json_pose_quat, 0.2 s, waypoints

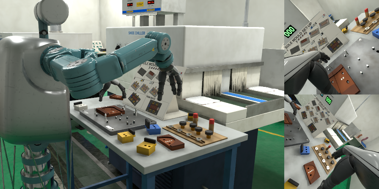R 394 -468 215, 0 0 -100, 94 35 0, 96, tips 15 -12 123, 21 106 124, 4 106 125. L 391 -20 105, -1 -3 -100, -100 -1 1, 96, tips 15 22 117, 21 -115 118, 4 -115 120. Base. Camera -222 -1233 442, 53 82 -23, 84 -55 1
{"right": {"position": [0.394, -0.468, 0.215], "rotation": [0.000, -0.572, -0.820, 0.000], "gripper": 0.096, "thumb": [0.015, -0.012, 0.123], "index": [0.021, 0.106, 0.124], "middle": [0.004, 0.106, 0.125]}, "left": {"position": [0.391, -0.020, 0.105], "rotation": [0.014, 0.712, -0.702, 0.009], "gripper": 0.096, "thumb": [0.015, 0.022, 0.117], "index": [0.021, -0.115, 0.118], "middle": [0.004, -0.115, 0.120]}, "base": [0.000, 0.000, 0.000]}

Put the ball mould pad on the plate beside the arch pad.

{"right": {"position": [0.394, -0.468, 0.214], "rotation": [-0.001, -0.572, -0.820, 0.002]}, "left": {"position": [0.391, -0.021, 0.105], "thumb": [0.015, 0.022, 0.118], "middle": [0.004, -0.114, 0.120]}, "base": [0.010, 0.002, -0.119]}
